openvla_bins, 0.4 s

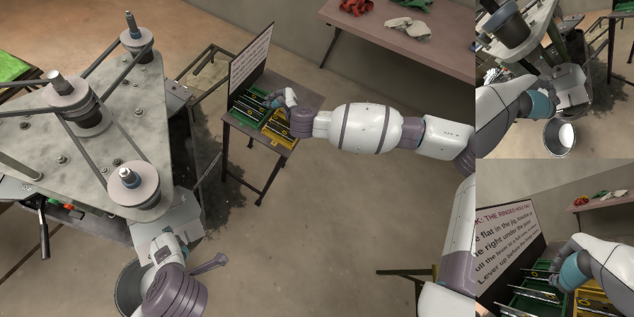R 123 -235 900, -62 -8 78, 55 -75 36, 1, tips 21 46 153, 30 67 154, 6 67 154. L -165 278 609, 1 56 83, 67 61 -42, 0, tips 45 -96 117, 40 -136 149, 7 -50 80. Base. Camera 1461, 8 -47 -88

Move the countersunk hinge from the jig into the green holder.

128 128 128 128 128 128 30 128 123 128 128 133 128 128 135 128 128 128 128 128 128 128 0 128 128 128 128 128 128 128 128 128 128 128 128
